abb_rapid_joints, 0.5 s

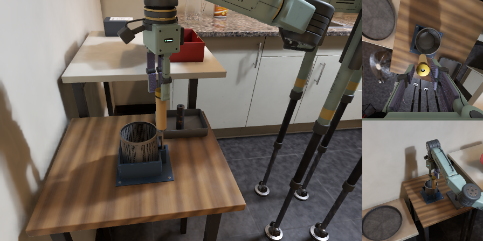R joints -72 105 80 57 -97 -107 164, 693 429 237, 0 0 -100, 48 -87 0, 37. Torso joints 618. Base. Camera 627 925 479, 3 -83 -55, -100 -6 3
MoveAbsJ [-72.1,104.9,79.5,56.7,-97.3,-106.6,163.9], vmax, fine, tool0;
g_MoveTo 37.3;
Set_torso [617.9];
Set_base [0.0,0.0,0.0];

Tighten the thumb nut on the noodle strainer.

MoveAbsJ [-72.1,104.6,79.0,56.9,-96.7,-106.8,144.0], vmax, fine, tool0;
Set_base [0.1,0.0,0.0];
